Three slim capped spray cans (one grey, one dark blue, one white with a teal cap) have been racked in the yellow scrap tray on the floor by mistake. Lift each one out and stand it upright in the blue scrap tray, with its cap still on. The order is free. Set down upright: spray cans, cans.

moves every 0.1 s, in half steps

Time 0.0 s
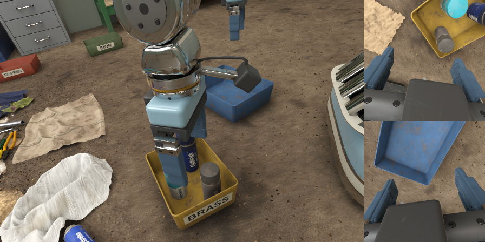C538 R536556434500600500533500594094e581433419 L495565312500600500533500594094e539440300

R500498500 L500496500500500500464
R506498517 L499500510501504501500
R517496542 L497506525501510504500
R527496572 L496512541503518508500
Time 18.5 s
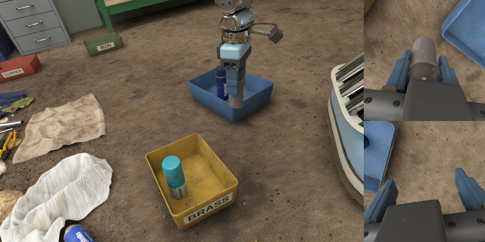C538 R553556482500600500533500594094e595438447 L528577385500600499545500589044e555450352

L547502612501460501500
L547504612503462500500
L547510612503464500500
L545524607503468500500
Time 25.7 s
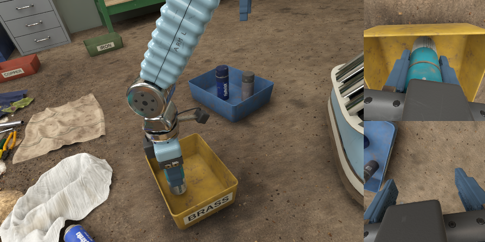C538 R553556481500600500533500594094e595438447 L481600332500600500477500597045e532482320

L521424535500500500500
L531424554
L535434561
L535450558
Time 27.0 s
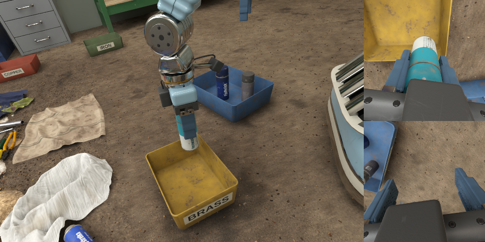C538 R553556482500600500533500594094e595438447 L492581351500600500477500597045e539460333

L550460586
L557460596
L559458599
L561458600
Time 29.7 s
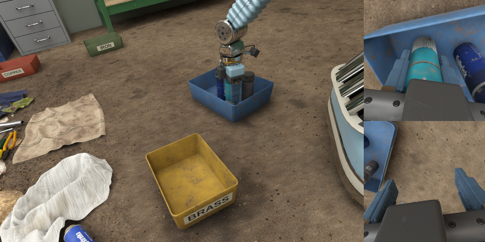C538 R553556482500600500533500594094e595438447 L529605415500600500477500597045e567493368

hold
L501496499500500500514
hold
hold
hold
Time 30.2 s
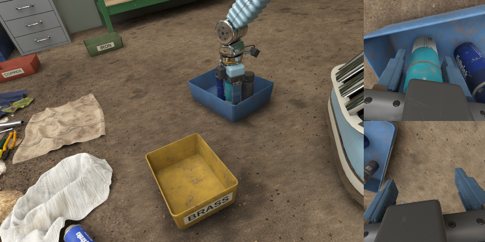C538 R553556482500600500533500594094e595438447 L529605415500600500477500597059e567493368

L500492500
L500476500
L500456500
L500432497
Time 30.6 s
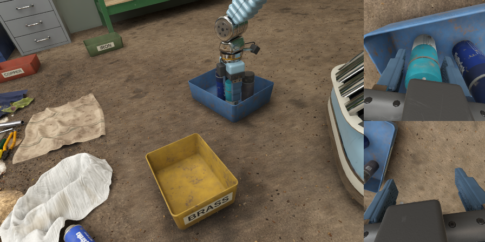C538 R553556482500600500533500594094e595438447 L529601415500600500477500597059e567489369

L500414500
L503400506
L506400514500500500535
L511408528
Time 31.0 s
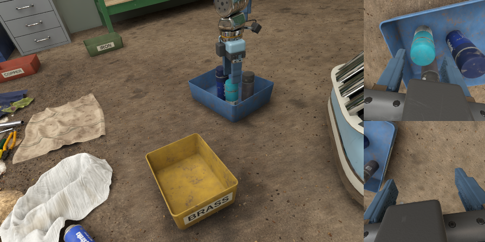C538 R553556482500600500533500594094e595438447 L529584416500600500477500597066e568472370

L517424540
L517442542
L514458540
L510472530
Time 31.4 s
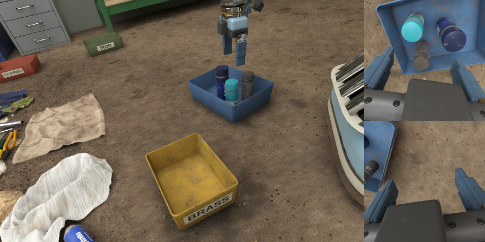C538 R553556482500600500533500594094e595438447 L532572424500600500477500597094e572467371

L509482520
hold
hold
hold
hold
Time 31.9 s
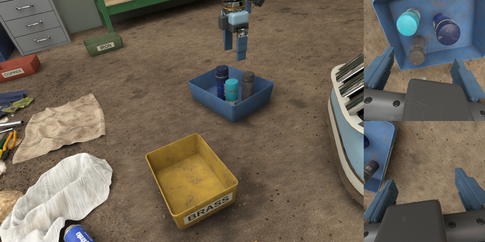C538 R553556482500600500533500594094e595438447 L533570426500600500477500597094e573467372

hold
hold
L500496497
hold
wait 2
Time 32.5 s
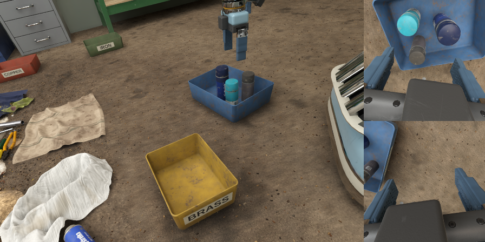C538 R553556482500600500533500594094e595438447 L533570426500600500477500597094e573467372

hold
hold
hold
hold
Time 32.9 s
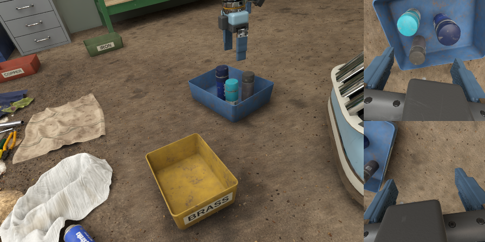C538 R553556482500600500533500594094e595438447 L533570426500600500477500597094e573467372

hold
hold
hold
hold
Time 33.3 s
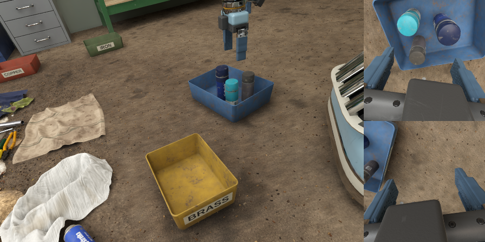C538 R553556482500600500533500594094e595438447 L533570426500600500477500597094e573467372

done
